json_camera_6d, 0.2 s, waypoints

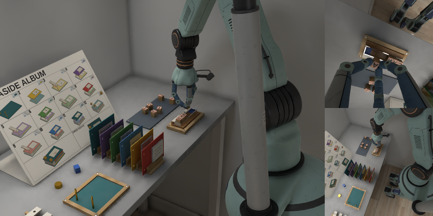R 83 -17 1453, 2 87 49, -65 39 -65, 11, tips 0 -24 147, 7 4 147, -8 4 147. Base. Camera 779, -2 -87 -49
{"arm": {"position": [0.083, -0.017, 1.453], "rotation": [0.759, 0.307, -0.574, -0.651, 0.389, -0.652], "gripper": 0.011, "thumb": [0.000, -0.024, 0.147], "index": [0.007, 0.004, 0.147], "middle": [-0.008, 0.004, 0.147]}, "base": [0.000, 0.000, 0.000]}

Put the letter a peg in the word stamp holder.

{"arm": {"position": [0.091, -0.012, 1.448], "rotation": [0.837, 0.253, -0.484, -0.546, 0.426, -0.722], "gripper": 0.000, "thumb": [0.000, -0.021, 0.146], "index": [0.006, 0.001, 0.145], "middle": [-0.006, 0.001, 0.146]}, "base": [0.000, 0.000, 0.000]}
